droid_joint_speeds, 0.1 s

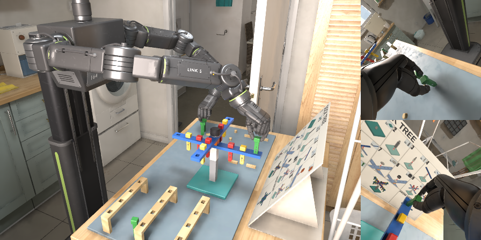R joints 92 6 -108 49 70 -52 57, 720 -41 1062, 3 -1 -100, 100 -3 3, 5, tips 13 27 104, 13 53 105, 5 37 53, -9 36 47, -18 35 43. L joints 66 66 -94 89 120 -66 -102, 410 305 916, -1 0 -100, 35 94 0, 18, tips 12 -18 104, 13 -61 106, 5 -36 62, -9 -34 55, -18 -33 50. Torso joints 832. Base. Camera 860 -811 1476, -41 80 -43, 89 45 -2

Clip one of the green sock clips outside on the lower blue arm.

[-0.15, -0.08, -0.12, -0.15, -0.03, 0.17, 0.05, 1.00, 0.000, 0.000, 0.000, 0.000, 0.000, 0.000, 0.000, 0.000, 0.000, 0.000, 0.000, 0.000, 0.000, 0.000, 0.000, -0.01, -0.03, 0.00, -0.04, 0.00, 0.01, -0.02, 0.78, 0.000, 0.000, 0.000, 0.000, 0.000, 0.000, 0.000, 0.000, 0.000, 0.000, 0.000, 0.000, 0.000, 0.000, 0.000, 0.006, 0.000, 0.000, 0.00]
